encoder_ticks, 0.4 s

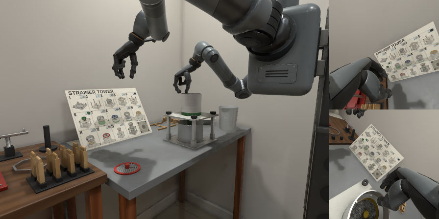R joints 37 36 -39 134 29 -105 56, 485 -60 261, -2 -2 -100, 98 18 -2, 23, tips 17 27 124, 25 66 125, 6 67 125, -13 40 66. L joints 99 85 -92 124 69 -71 82, 585 227 334, -2 1 -100, -96 -28 1, 31, tips 17 -23 124, 26 -70 125, 6 -70 125, -13 -40 67. Torso joints 672. Base. Camera -35 775 312, 60 -79 -15, -80 -61 0
2471,2458,1599,3576,2379,848,2686,23,17,27,124,25,66,125,6,67,125,-13,40,66,3175,3010,998,3462,2832,1236,2985,31,17,-23,124,26,-70,125,6,-70,125,-13,-40,67,672,0,0,2048

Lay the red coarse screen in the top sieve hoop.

2531,2475,1620,3539,2458,819,2726,23,17,27,124,25,66,125,6,67,125,-13,40,67,3127,3030,958,3528,2744,1191,3149,31,17,-23,124,25,-70,125,6,-71,124,-13,-40,66,672,0,0,2048
